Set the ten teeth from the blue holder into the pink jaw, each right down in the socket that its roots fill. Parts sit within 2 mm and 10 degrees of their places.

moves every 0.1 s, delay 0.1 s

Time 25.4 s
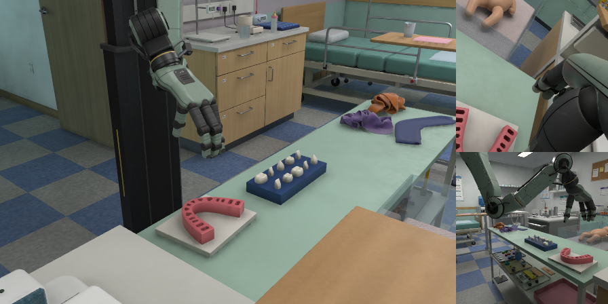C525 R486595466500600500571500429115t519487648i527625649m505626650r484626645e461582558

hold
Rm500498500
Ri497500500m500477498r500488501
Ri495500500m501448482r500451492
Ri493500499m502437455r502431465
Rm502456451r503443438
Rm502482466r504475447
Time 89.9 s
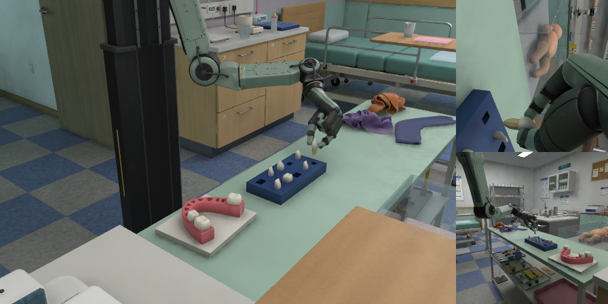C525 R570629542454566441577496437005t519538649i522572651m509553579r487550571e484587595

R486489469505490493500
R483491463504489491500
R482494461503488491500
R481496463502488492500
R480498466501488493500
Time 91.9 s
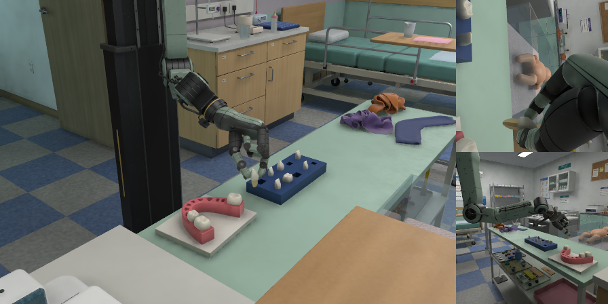C525 R519621476513573433599486504005t519539649i522572651m509553579r487550571e462589592

R450500484497489504500
R449501486497488503500
R451504488497488502500
R457507491497488501500
R468510495498491500500t502505499m500500501
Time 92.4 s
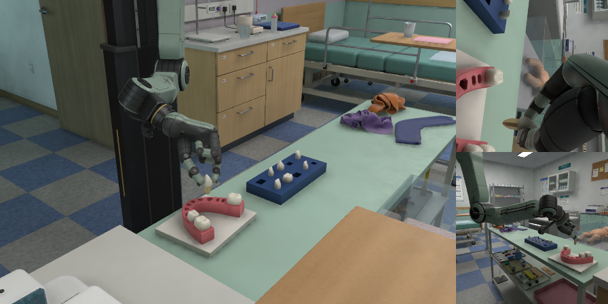C525 R489620467526568432595492529005t519539649i522572651m509553579r487550571e459587578

R481513497499495500500
R492512499500498501500
hold
R501501500500500501500
hold
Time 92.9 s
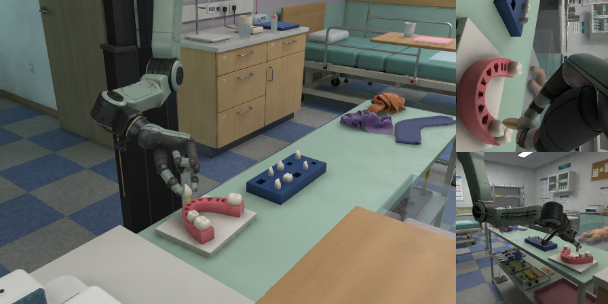C525 R479625465533566432592493538005t520538649i522572651m509553580r487550571e455586572

hold
R500503501500500502500
R500506501499499503500
R501509500499499503500
R501511500
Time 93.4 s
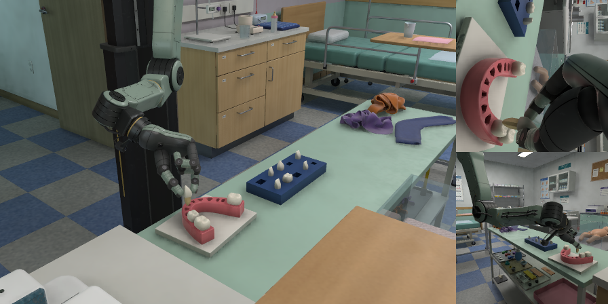C525 R479626465532566432592496539005t520538649i522572651m509553580r487550571e455586572

R500512501
R500511500
R500509500
R500509500
R500509501
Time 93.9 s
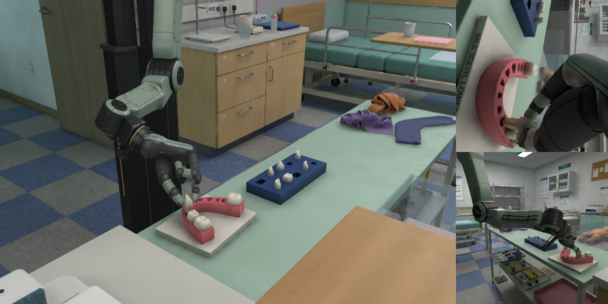C525 R479632465531566432592497539005t520538649i522572651m509553580r487550571e455586572

R500509500
R500508500
R500507500
R500505500
R500503500
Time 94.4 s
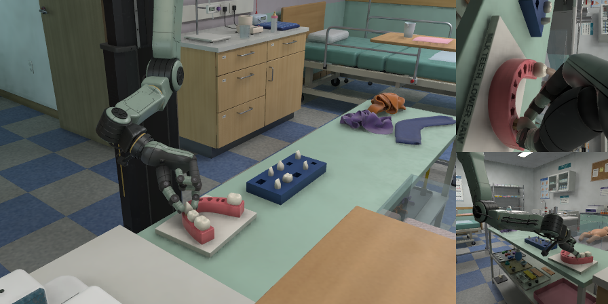C525 R479637465531566432592497539005t520538649i522572651m509553580r487550571e455586571

hold
hold
R500500501t500506498i500495498
R501501501t500503499i500498499
R500501500t501500500i501500500
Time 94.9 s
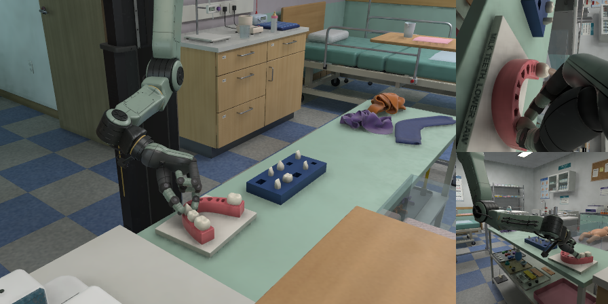C525 R479638465531566432592497539005t520538649i521572651m509553580r487550571e455586571

R500501500t500499500i500501500
Rt500499500
Rt500499500i500501500
Rt500498500i500502500
Rt500495500i499506500m500500501r500500501
Rt500495500i499507500m500500502r500499505
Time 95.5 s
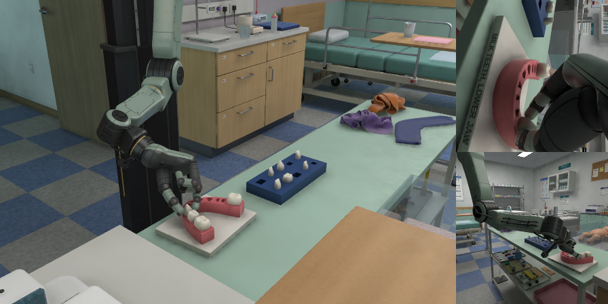C525 R479638465531566432592497539009t520535649i522574650m509553580r487550571e455586571

R500499500t500498500i499505500m499501504r500499506
R500498500m499501504r500499506
R500495500m500500503r500499504
R500488500i500499500m500500503
R503481499500501500500
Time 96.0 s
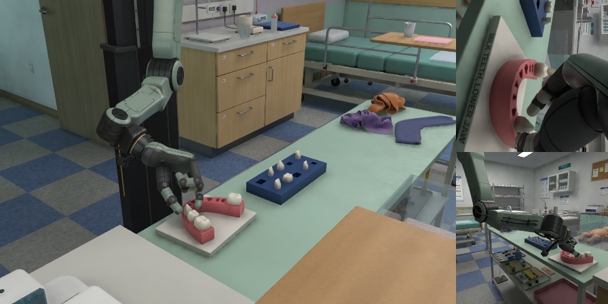C525 R479637465531566432592497539016t520532649i521581651m508554585r487549579e455586571

R508474498501503501500m500500502r500500501
R518473495503507501500m500500502
R531479492504512500500
R540488492504516499500m500499501
R545495495504517498500m500499501
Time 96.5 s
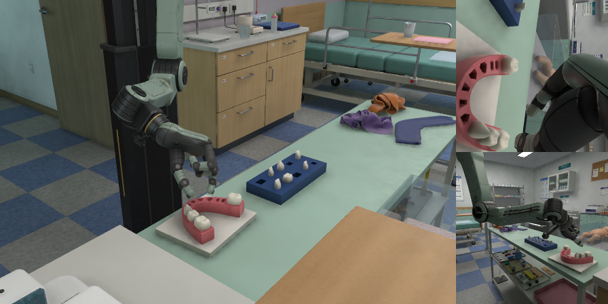C525 R489625462520570432597496525015t520532649i521580651m508554588r487548580e458587574

R547499500503517497500m500499501
R547501506503517495500
R545502512502516495500
R540503518501515496500
R535502522501515496500
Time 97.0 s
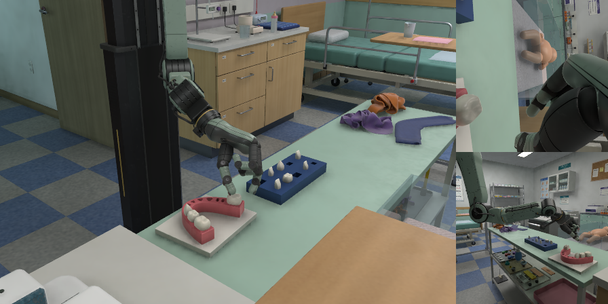C525 R511625464504574433599490495015t520532649i521580651m508553589r487548580e464588584

R529502523501513497500
R524502523500511499500
R521502524500510500500
R519501524500510500500
R516501523499510501500
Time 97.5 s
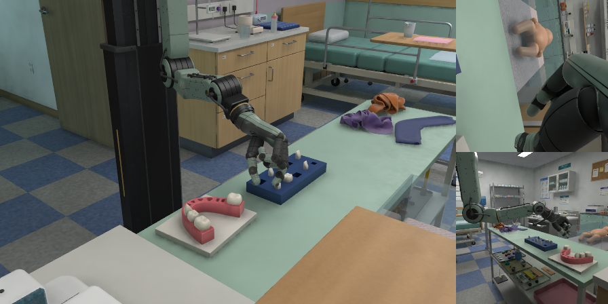C525 R526626476490575435595488470015t520532649i521580651m508552589r487548580e462589594

R515502524499510502500
R513503525499510503500
R512502525498511504500
R512503525498511504500
R511504526498511505500
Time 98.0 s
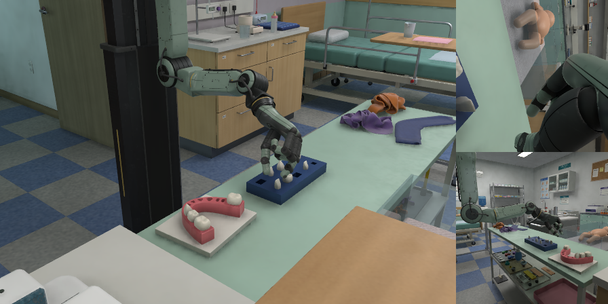C525 R534627491471572437586492450015t520532649i521580651m508552589r487548580e460589598

R510506527497511506500
R508509524497510505500
R505511517497507503500
R502509509
R500504503500501500500
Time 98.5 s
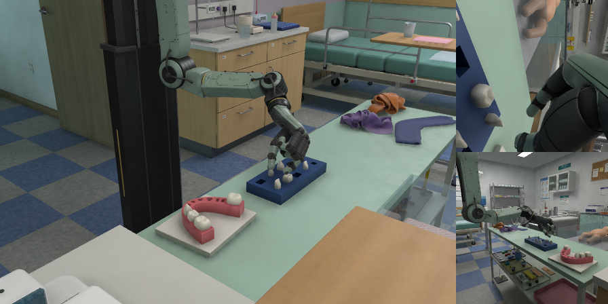C525 R538631503455566439577494437015t520532649i521580651m508552589r487548580e462589596

hold
hold
hold
R500506500
R500512500
R500516500
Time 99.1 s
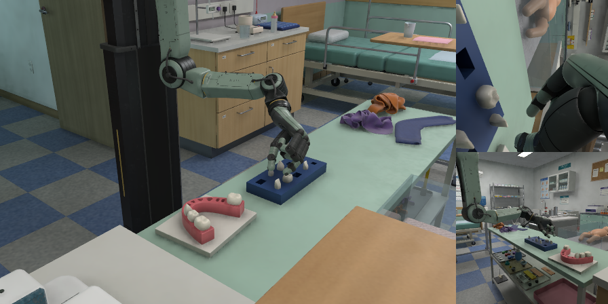C525 R538632504455566440577494436015t520532649i521580651m508552589r487548580e463589596

R500518500
R501516500
R500513500
R500509500
R500506500
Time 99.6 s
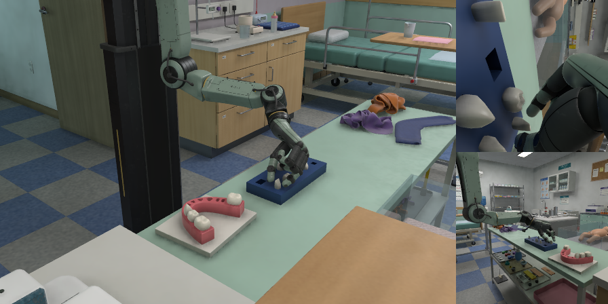C525 R538641504455566440577494436015t520532649i521580651m508552589r487548580e463589595

R500503500
R500502500
hold
hold
Rt501503500i500497500
Rt501506500i500493500
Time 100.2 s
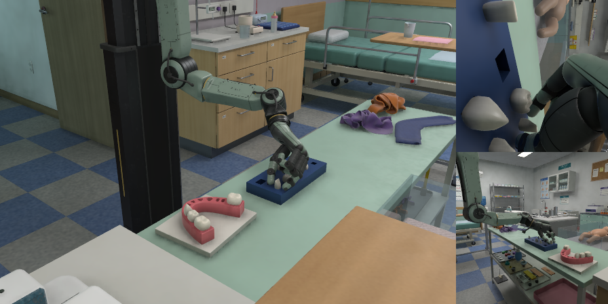C525 R538643504455566440577495437015t519532649i521580651m508552589r487548580e464589595

hold
Rt501506500i501493500
Rt501506500i501493500
Rt501506500i501493500
Rt501502499i500497499
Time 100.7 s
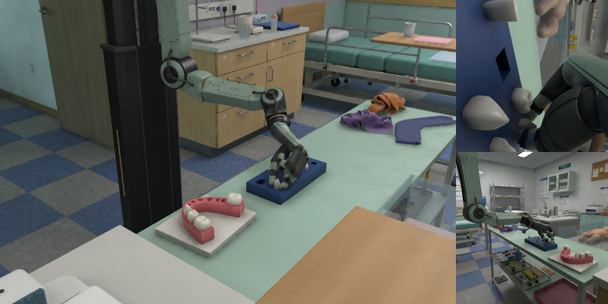C525 R538643504455566440577495436003t518539649i521571651m508552589r487548580e464589595

Rt501505498i501494497m500500499r500500499
Rt501506498i501493497m500500496r500500496
Rt501505499i501495499
Rm500500496r500500496
Rm500500497r500501497
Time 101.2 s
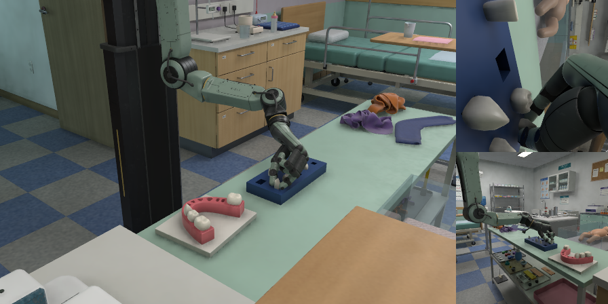C525 R538643504455566440577494437002t519540649i521569650m508553586r487548576e464589595

hold
R500500500
R500498500
R500495500
R500490500
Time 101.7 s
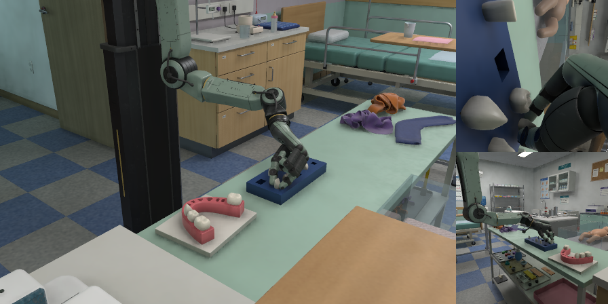C525 R538642504455566440577494437002t519540649i522569651m508553583r487549574e464589595

R500485500
R500482500
R500481500
R500482500
R500485500
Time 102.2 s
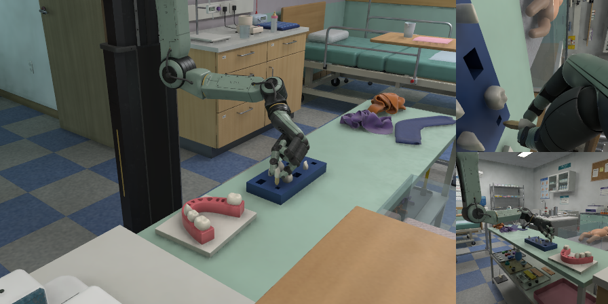C525 R538633504455566440577494437002t519540649i522569651m508553583r487549574e463589596

R500490500500500501500
R500494500
hold
hold
hold
R498494495500498499500
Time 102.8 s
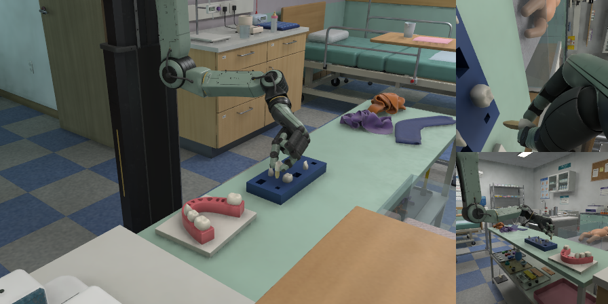C525 R538629504455566440577495437002t519540649i522569651m508553583r487549574e463589596

R497487489501496497500
R494487482502494495500
R490490476502492493500
R488492474502490492500
R488493474501490491500
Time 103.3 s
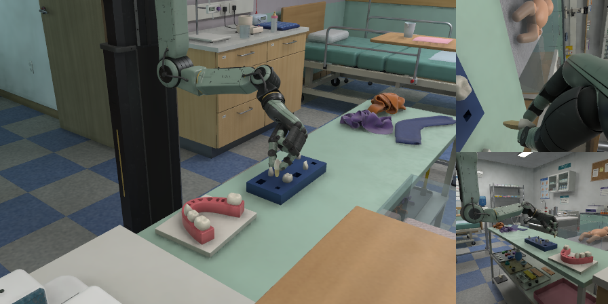C525 R537625498463570438581492442002t519540649i522569651m508553583r487549574e460589597

R487495475500491492500i501494498m500500499r500500499
R486497477499491494500t501506499m500500498
R486498478499492495500t501506498r500501498
R486498479500493496500m500500498
R484498479499492497500
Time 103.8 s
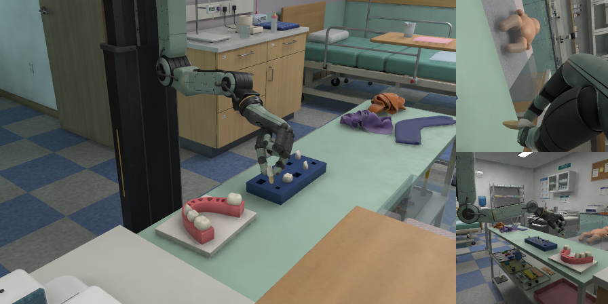C525 R529622483486574435589480459002t519540649i522569651m508553581r487550572e459589600

R480499479498492498500
R478499479498492499500
R475498480498492500500
R467498480498491503500
R461499483498490506500
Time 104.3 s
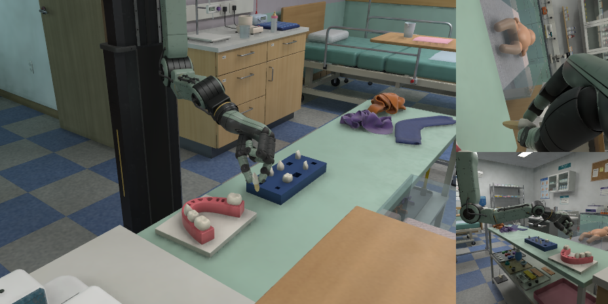C525 R518621471499573431593476474001t519540649i522569651m508553580r487550571e462589596

R456498488497490508500
R453499495497491509500
R452500502497491508500
R453501507497490507500
R459505510497491505500
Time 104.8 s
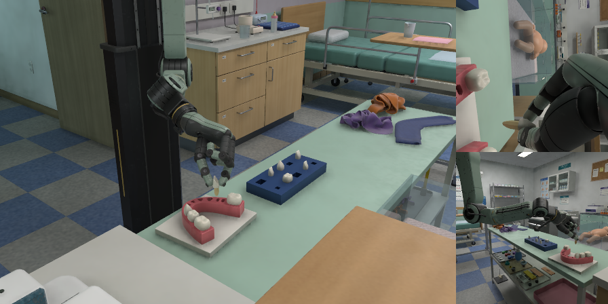C525 R494620466504569428599487493001t519540648i522569651m508553580r487550571e462589592

R467508510498492504500
R479511508499494502500
R489512505500497501500
R496508502t501505499i500495498
Rt501504499i500496498m500500501
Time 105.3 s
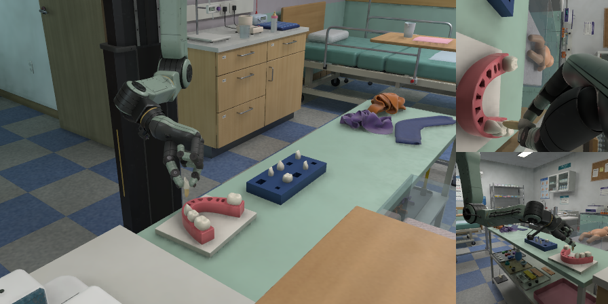C525 R478624471511566425599492507001t519540648i522569651m508553580r487550571e460589591

Rr500499501
Ri501496499m500500501
R500501500m500500501
R500504500500501501500
R501508501500501502500
